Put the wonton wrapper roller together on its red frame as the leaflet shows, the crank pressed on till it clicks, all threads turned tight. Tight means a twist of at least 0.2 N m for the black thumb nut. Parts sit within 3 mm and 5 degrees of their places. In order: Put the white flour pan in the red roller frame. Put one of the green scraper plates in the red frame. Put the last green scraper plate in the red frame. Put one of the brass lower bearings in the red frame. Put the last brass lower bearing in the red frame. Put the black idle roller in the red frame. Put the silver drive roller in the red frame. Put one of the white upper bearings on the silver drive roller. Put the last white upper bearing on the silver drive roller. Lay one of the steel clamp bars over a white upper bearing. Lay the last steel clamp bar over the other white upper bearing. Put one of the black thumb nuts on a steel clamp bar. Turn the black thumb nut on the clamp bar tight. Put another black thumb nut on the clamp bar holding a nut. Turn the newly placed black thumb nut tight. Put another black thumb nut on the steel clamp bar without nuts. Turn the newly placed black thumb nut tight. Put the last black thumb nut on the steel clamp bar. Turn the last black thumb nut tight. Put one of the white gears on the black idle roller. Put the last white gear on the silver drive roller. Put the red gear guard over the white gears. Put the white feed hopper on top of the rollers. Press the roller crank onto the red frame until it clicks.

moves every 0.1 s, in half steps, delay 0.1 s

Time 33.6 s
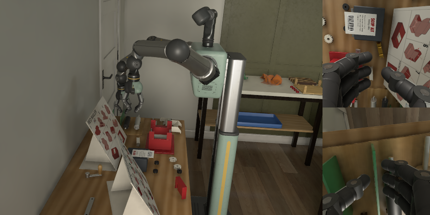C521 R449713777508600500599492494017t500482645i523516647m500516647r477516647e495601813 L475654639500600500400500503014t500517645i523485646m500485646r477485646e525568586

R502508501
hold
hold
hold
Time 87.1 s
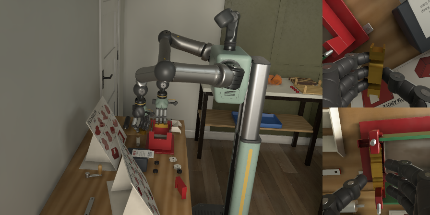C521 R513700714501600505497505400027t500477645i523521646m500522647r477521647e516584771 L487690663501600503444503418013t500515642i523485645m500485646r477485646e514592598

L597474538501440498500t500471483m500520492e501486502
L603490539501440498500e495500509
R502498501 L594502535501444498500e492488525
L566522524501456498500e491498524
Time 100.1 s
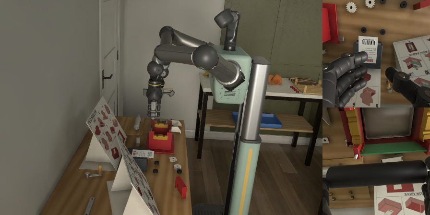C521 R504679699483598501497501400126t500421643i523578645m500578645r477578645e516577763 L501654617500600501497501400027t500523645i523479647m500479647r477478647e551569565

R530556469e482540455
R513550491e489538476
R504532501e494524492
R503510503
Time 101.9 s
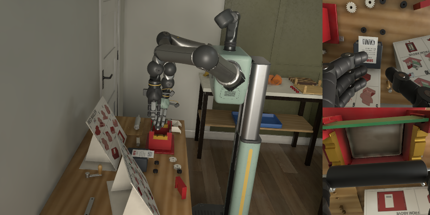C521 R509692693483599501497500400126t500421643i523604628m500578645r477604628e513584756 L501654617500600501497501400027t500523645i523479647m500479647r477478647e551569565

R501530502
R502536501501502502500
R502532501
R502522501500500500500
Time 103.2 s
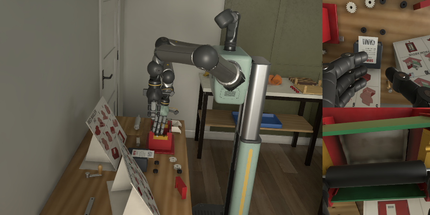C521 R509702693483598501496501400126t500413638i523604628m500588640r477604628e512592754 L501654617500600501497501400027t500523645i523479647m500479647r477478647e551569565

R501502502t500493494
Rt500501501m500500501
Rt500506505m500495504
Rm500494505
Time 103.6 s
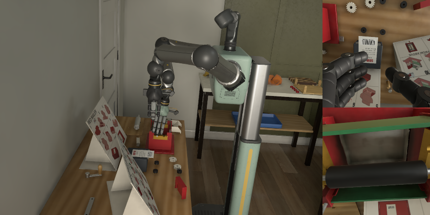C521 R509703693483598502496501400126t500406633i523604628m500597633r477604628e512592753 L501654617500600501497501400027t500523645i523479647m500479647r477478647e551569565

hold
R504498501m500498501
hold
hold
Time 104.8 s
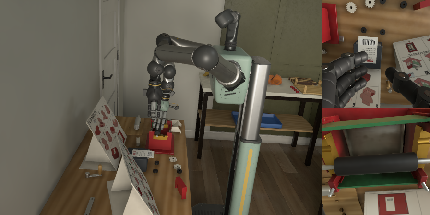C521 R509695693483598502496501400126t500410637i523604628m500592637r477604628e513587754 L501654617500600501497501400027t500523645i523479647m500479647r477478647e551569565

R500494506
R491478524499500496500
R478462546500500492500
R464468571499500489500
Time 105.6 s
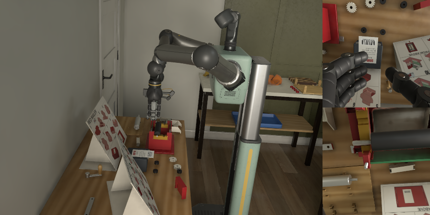C521 R496689716494600501497501400126t500410637i523604628m500592637r477604628e519582779 L501654617500600501496501400027t500523645i523479647m500479647r477478647e551569565

R449500593500498487500e520502550
R448504595500498487500
R449514593500498487500
R453536586500500487500
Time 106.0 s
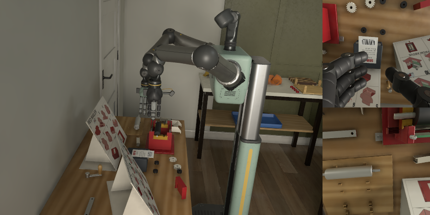C521 R485690736504600500498500400126t500410637i523604628m500592637r477604628e523584789 L501654617500600501497501400027t500523645i523479647m500479647r477478647e551569564

R458560575500500487500
R467578559502498488500e479568485
R476584545501498490500e478572477
R487576528500500492500e480562475
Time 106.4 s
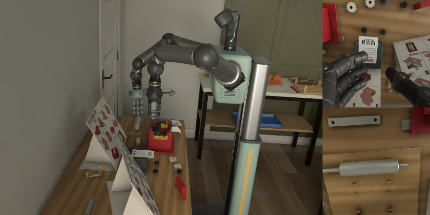C521 R476704751514599500499500400126t500410637i523604628m500592637r477604628e520597787 L501654617500600501497501400027t500523645i523479647m500479647r477478647e551569565

R495558511e487554481
R501532502500500500500e492534491
Re499516496
R502498501
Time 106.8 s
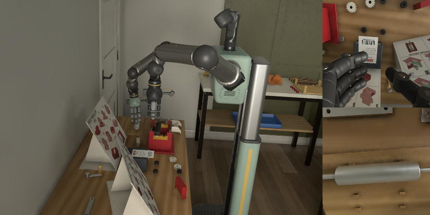C521 R475715754517598499499500400126t500410637i523604628m500592637r477604628e518604785 L501654617500600501497501400027t500523645i523479647m500479647r477478647e551569564

hold
hold
R502502499
R502506499
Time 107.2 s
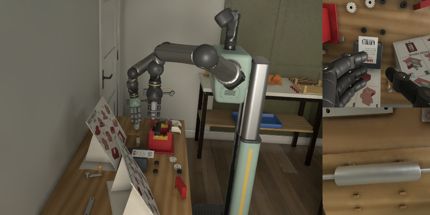C521 R475715754517598499499500400126t500410637i523604628m500592637r477604628e518604785 L501654617500600501497501400027t500523645i523479647m500479647r477478647e551568564

R502510501500498500500
R504510501
R504510501
R502510501
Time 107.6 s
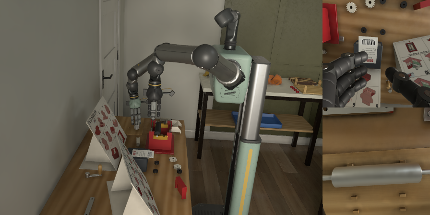C521 R475717753517598500500500400126t500410637i523604628m500592637r477604628e518606784 L501654617500600501497501400027t500523645i523479647m500479647r477478647e551568564

R502510501
R502510501
R502510501
R504508501
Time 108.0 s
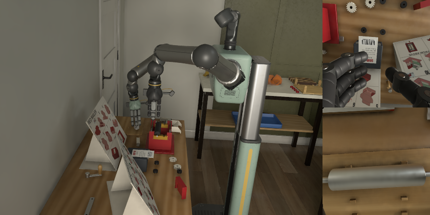C521 R475720753517598500500500400126t500410637i523604628m500592637r477604628e518608783 L501654617500600501497501400027t500523645i523479647m500479647r477478647e551568564

hold
hold
R502498501
hold
Rt500517508i500499501m500479509r500499501
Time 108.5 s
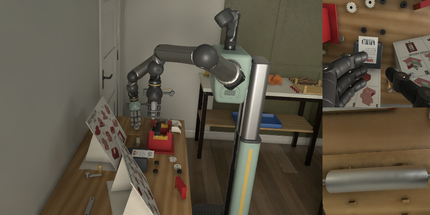C521 R475721753517598500500500400126t500411637i523603628m500591638r477604628e518608783 L501654617500600501497501400027t500523645i523479647m500479647r477478647e551568564

Rt500519508m500477509
hold
Rt500511506m500486506
Rt500526509i500496504m500460509r500497502
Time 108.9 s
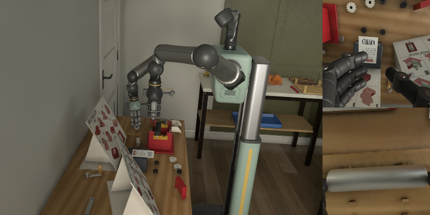C521 R475720753517598500500500400126t500420642i523603629m500579643r477603629e518608783 L501654617500600501497501400027t500523645i523479647m500479647r477478647e551568564

Rt500542510i500494505m500435505r500494505
Rt500552508i500494505m500422499r500494505
Rt500552507i500494505m500422498r500494505
Ri500494505r500494505
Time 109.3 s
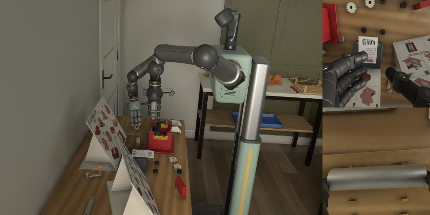C521 R475720753517599501500501400126t500421643i523597634m500577644r477596634e517608783 L501654617500600501497501400027t500523645i523479647m500479647r477478647e551568564

Ri500493505r500493505
Ri500494504r500493505
R504494499
R504468499i500495503r500496503
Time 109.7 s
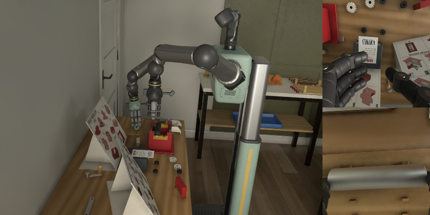C521 R475719753518598501500501400126t500422643i523589640m500577644r477589640e518608783 L501654617500600501497501400027t500523645i523479647m500479647r477478647e551568564

R506436495
R512412483t500551507i500495503m500421498r500499500
R523408465r500501499e505448504
R536422444500502500500e502456494
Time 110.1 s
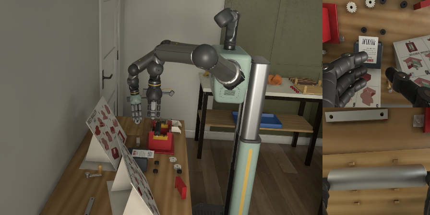C521 R477704749517599500500500400126t500421643i523585642m500577644r477585643e519598787 L501654618500600501497501400027t500523645i523479647m500479647r477478647e551569564

R544446430e498474491
R547460422e493484481
R550466419e490488476
R550468417498500499500e490474465
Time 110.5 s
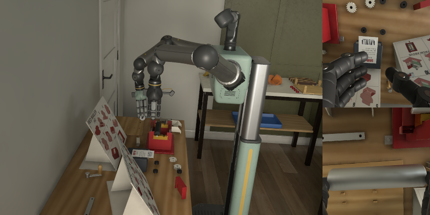C521 R488694730517599500499500400126t500421643i523584643m500577644r477584643e519593784 L501654617500600501497501400027t500523645i523479647m500479647r477478647e551569565

R552468419e489468459
R552466418e488476457
R552466418e487490459
R550466419e488490457
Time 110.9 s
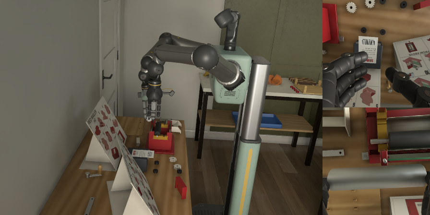C521 R498688714517599499499500400126t500421643i523584643m500577644r477584643e516588776 L501654617500600501497501400027t500523645i523479647m500479647r477478647e551569565

R548468423498502499500e490480449
R548468423e493470439
R546472430e495474446
R538476445e496486457
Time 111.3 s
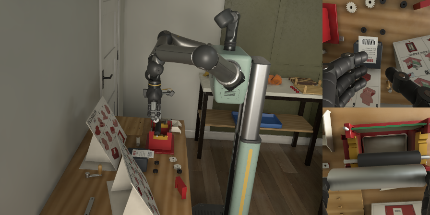C521 R508682697517599499498499400126t500421643i523584643m500577644r477584643e515583764 L501654617500600501497501400027t500523645i523479647m500479647r477478647e551569565

R526482464e497494468
R510490486
hold
hold
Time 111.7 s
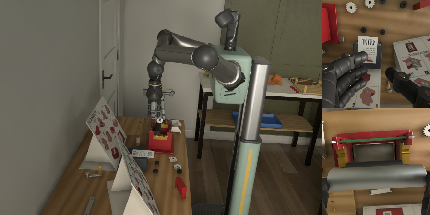C521 R511680692517599499498499400126t500421643i523584643m500577644r477584643e515582761 L501654617500600501497501400027t500523645i523479647m500479647r477478647e551569565

hold
R504496501 B497500500
B489499499
B480498498
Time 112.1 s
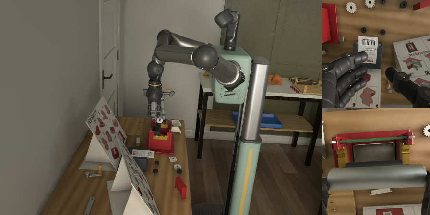C521 R512681692518598499498499400126t500421643i523584643m500577644r477584643e517582761 L502654617501600501496501400027t500523645i523479647m500479647r477478647e553569565

B479498498
B488499499
hold
hold
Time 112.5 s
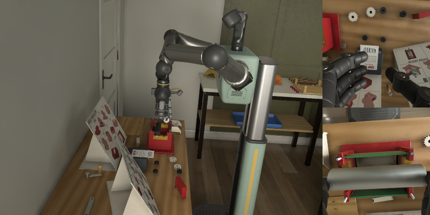C521 R521679693516599498498499400126t500421643i523584643m500577644r477584643e523582762 L511653618499600501496501400027t500523645i523479647m500479647r477478647e558569565

hold
hold
hold
hold
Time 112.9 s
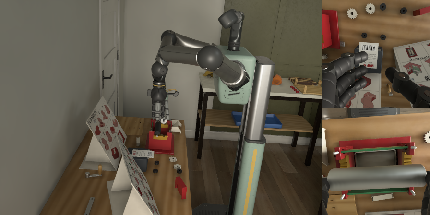C521 R518680693517598498497499400126t500421643i523584643m500577644r477584643e522582762 L508654618500600501496501400027t500523645i523479647m500479647r477478647e558569565

hold
hold
hold
R498524501
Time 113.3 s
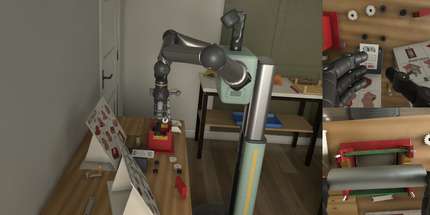C521 R518680693517598498497499400126t500421643i523584643m500577644r477584643e522582762 L508654618500600501496501400027t500523645i523479647m500479647r477478647e558569565

R501546502
R503552503
R501542502t500550508i500499500m500421497
R502522501
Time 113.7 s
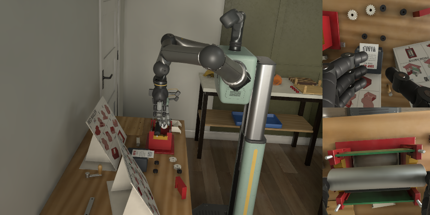C521 R518691693517598498497499400126t500421643i523583643m500577644r477584643e520589760 L508654618500600501496501400027t500523645i523479647m500479647r477478647e558569565

Ri500498501
Ri500497501
hold
Rt500551508i500507496r500508494
Ri500520487
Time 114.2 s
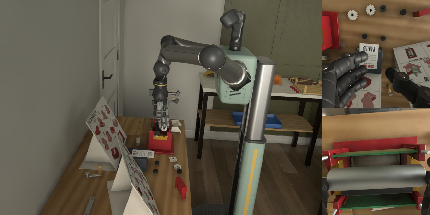C521 R518692693517598498497499400126t500421643i523581643m500576645r477585643e520589760 L508654618500600501496501400027t500523645i523479647m500479647r477478647e558569565

Ri500521486r500508494
Ri500515488r500508494
Rr500508494
Ri500503497r500508494
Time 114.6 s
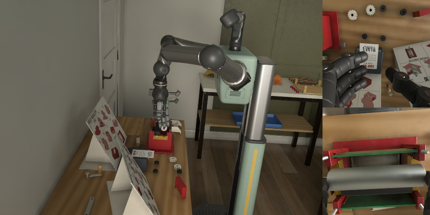C521 R518692693517598498497499400126t500421643i523602630m500576645r477588640e520589760 L508654618500600501496501400027t500523645i523479647m500479647r477478647e558569565

Rr500508494
Rr500508494
hold
hold
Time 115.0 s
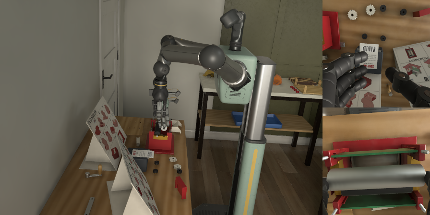C521 R518692693517598498497499400126t500420643i523604628m500576645r477594637e520589760 L508654618500600501496501400027t500523645i523479647m500479647r477478647e558569565

R503512503502500499500
R504530501
R502536501
R502530501
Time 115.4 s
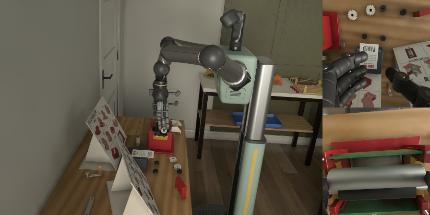C521 R518698693518598500497500400126t500420643i523603628m500576645r477595636e519593758 L508654618500600501496501400027t500523645i523479647m500479647r477478647e558569565

R501522502
R504512501e500504487
R504506501
R502504501
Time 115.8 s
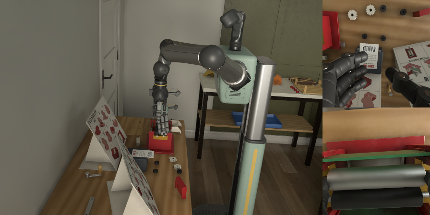C521 R518702692518598499497500400126t500420643i523603628m500576645r477595636e519595757 L508654618500600501496501400027t500523645i523479647m500479647r477478647e558569565

R501502502502500501500
hold
R501500502
hold
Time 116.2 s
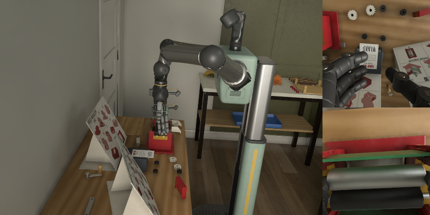C521 R518702692518598500498501400126t500420643i523603628m500576645r477595636e519595756 L508654618500600501496501400027t500523645i523479647m500479647r477478647e558569565

Rt500523508m500449506r500508493
Rt500484490m500510496
Rt500480487m500521488
Rt500479484r500505495
R503502503t500490492m500520486
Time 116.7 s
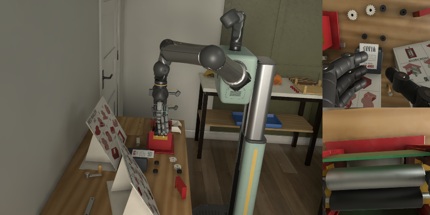C521 R518702692518598500497501400126t500407635i523603628m500588639r477600632e519595756 L508654618500600501496501400027t500523645i523479647m500479647r477478647e558569565

R504500501t500502501m500504497
Rt500507506m500497503r500505496
Rt500508506m500493505
Rm500495504r500503497
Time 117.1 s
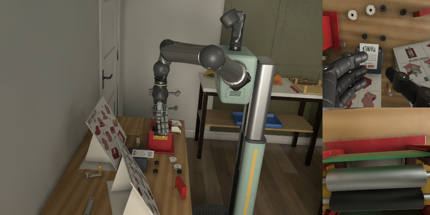C521 R518703692518598500497501400126t500405633i523603628m500596634r477602630e519595756 L508654618500600501496501400027t500523645i523479647m500479647r477478647e558569565

Rt500504503
hold
hold
R501482502
R501468502t500501500
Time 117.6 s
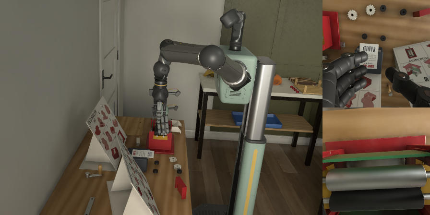C521 R518701692518598500497501400126t500410637i523603628m500592637r477603628e519595756 L508654618500600501496501400027t500523645i523479647m500479647r477478647e558569565

R504464501
R504470501
R501480502
hold
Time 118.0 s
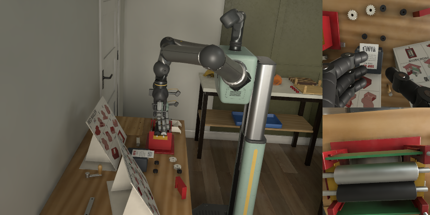C521 R518695692518598500497501400126t500411637i523603628m500592637r477603628e520591757 L508654618500600501496501400027t500523645i523479647m500479647r477478647e558569565

hold
hold
R503476518496480501500t500517508i500499501m500479510r500499501
R506452535493458502500t500520508m500475510
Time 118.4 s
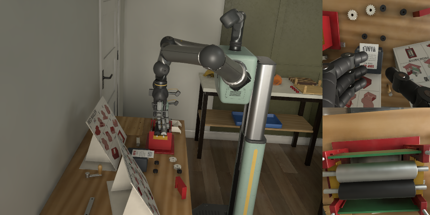C521 R518693694518598500503500400126t500414638i523603628m500588639r477603628e520589759 L508654618500600501496501400027t500523645i523479647m500479647r477478647e558569565

R505438552491444503500t500521506m500476507
R508438565491436503500t500516503m500483502e527436550
R508450578491432502500t500510501m500487500
R506466590493430502500t500507500m500489500
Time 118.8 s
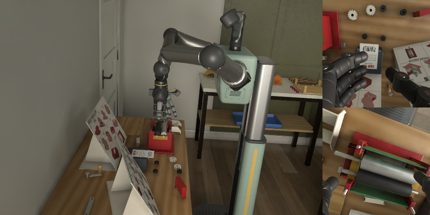C521 R519681707515599501548494413107t500436645i523603629m500560646r477602629e526577771 L508654618500600501496501400027t500523645i523479647m500479647r477478647e558569565

R507482594493430502500t500505500m500489500
R508494597493428502500m500489500
R508498598493428502500t500505499m500489500e540482568
R508498597494430500500t500507499m500489500e543482565
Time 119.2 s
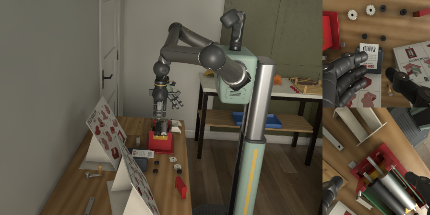C521 R520679728512599503586491450089t500440645i523603629m500547646r477602629e534571788 L508654618500600501496501400027t500523645i523479647m500479647r477478647e558569565

R509498595496430501500t500510499m500488500e544488563
R508500597496430501500t500510500m500488500e546508570
R506504596496430501500t500510500m500488500e548522575
R509512595496428501500t500510500m500488500
